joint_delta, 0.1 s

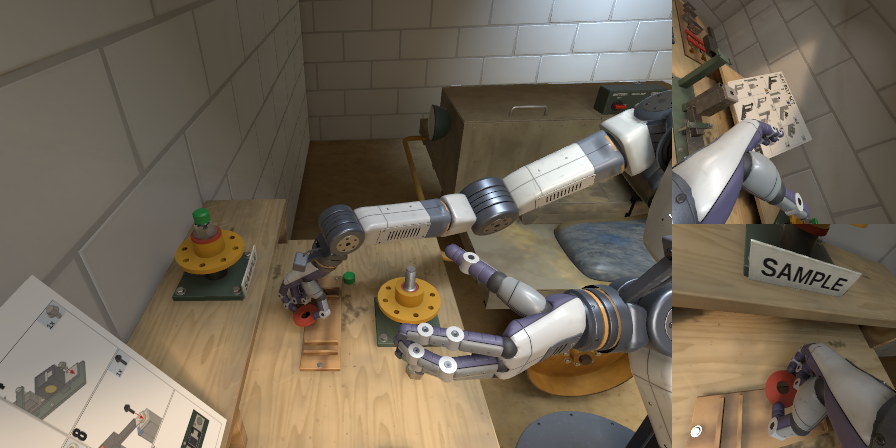R joints 59 1 -33 46 14 -76 59, 748 -90 24, -8 29 -95, 84 -50 -22, 29, tips 16 16 109, 16 76 107, 6 44 69, -10 41 61, -21 40 55. L joints 24 24 -15 137 -12 -71 134, 567 207 370, 86 -49 15, -51 -84 15, 96, tips 15 12 123, 21 -106 124, 4 -106 125, -13 -107 122, -28 -104 102. Torso joints 665. Base. Camera 647 511 658, 4 -83 -56, -100 -2 -4

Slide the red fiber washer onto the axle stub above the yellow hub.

R465540490654514401527485t500506498i501494499m500500498r500501498l500500498 L501500500500500499500500 B500500500
